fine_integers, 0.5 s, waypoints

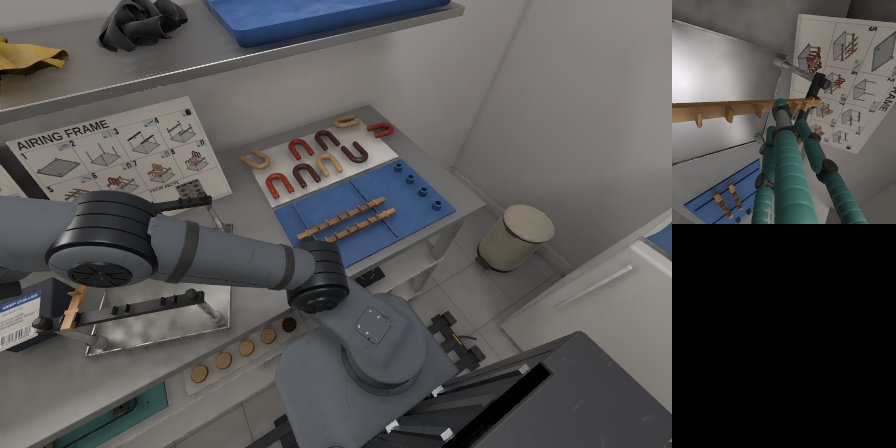R 513 430 202, 56 -20 -80, 66 69 29, 36. Base. Camera 4 132 668, 51 -30 -81, -50 -87 0
51341,42971,20183,10304,22836,667,3567,0,0,0

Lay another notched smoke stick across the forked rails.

47111,25653,18070,13397,19734,-1593,3568,0,-9,-1
